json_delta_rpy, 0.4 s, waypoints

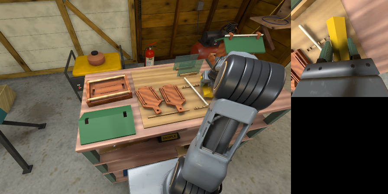R 493 -307 921, 41 -15 -90, -35 -94 0, 43. Base. Head -12 48. Camera 17 150 1427, 65 -14 -74, -21 -98 0

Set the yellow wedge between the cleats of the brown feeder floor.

{"arm": {"position": {"x": -0.8, "y": 3.2, "z": 12.2}, "rotation": {"roll": 0.0, "pitch": 0.0, "yaw": 0.5}, "grip": 0.35}}
